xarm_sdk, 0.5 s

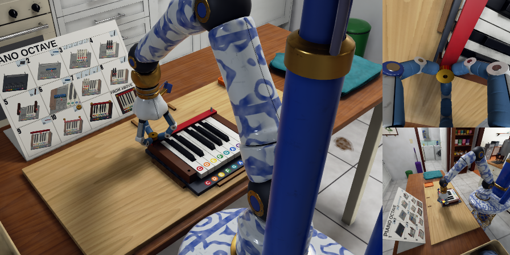R 516 -43 71, 1 -3 -100, -99 16 -1, 22, tips 0 -20 132, 15 9 133, -17 9 132. Base. Camera -242 447 765, 62 -51 -59, -65 -76 -2
arm.set_servo_cartesian([516.0, -42.7, 70.8, -179.3, -1.8, -99.3])
arm.set_gripper_position(132)
arm.move_thumb(0.0, -20.3, 132.4)
arm.move_index(15.3, 8.9, 132.8)
arm.move_middle(-16.6, 9.4, 132.1)
base.move(0.0, 0.0, 0.0)

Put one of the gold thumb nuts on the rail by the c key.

arm.set_servo_cartesian([515.8, -41.2, 67.7, -179.2, -1.7, -123.8])
arm.set_gripper_position(35)
arm.move_thumb(0.0, -14.3, 129.3)
arm.move_index(6.3, 3.8, 126.6)
arm.move_middle(-9.4, 5.4, 127.8)
base.move(0.0, 0.1, 0.0)
